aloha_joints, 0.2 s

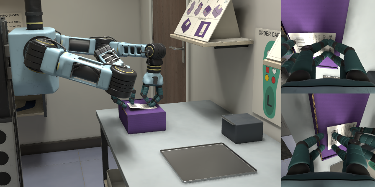R joints 70 23 -81 123 52 -103 94, 407 -17 906, 38 -1 -93, 92 -2 38, 18, tips 18 -17 131, 19 17 131, -19 17 131, -19 -17 132. L joints 81 4 -82 65 -97 96 59, 508 -21 894, -11 0 -99, 99 -2 -11, 0, tips 19 4 129, 19 -5 130, -19 -6 130, -19 3 129. Torso joints 661. Base. Camera 120 -1535 1326, 22 95 -24, 97 -23 -3
[1.407, 0.070, -1.426, 1.131, -1.696, 1.671, 1.032, 0.00, 0.019, 0.004, 0.129, 0.019, -0.005, 0.130, -0.019, -0.006, 0.130, -0.019, 0.003, 0.129, 1.222, 0.396, -1.412, 2.139, 0.900, -1.800, 1.633, 0.16, 0.018, -0.017, 0.131, 0.019, 0.017, 0.131, -0.019, 0.017, 0.131, -0.019, -0.017, 0.132, 0.661, 0.000, 0.000, 0.000]

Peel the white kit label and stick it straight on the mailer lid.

[1.394, 0.101, -1.435, 1.193, -1.714, 1.646, 1.060, 0.00, 0.019, 0.007, 0.130, 0.019, -0.004, 0.128, -0.019, -0.005, 0.128, -0.019, 0.004, 0.129, 1.246, 0.426, -1.390, 2.198, 0.931, -1.819, 1.617, 0.25, 0.018, -0.023, 0.131, 0.019, 0.023, 0.131, -0.019, 0.023, 0.131, -0.019, -0.023, 0.132, 0.660, 0.000, 0.000, 0.000]
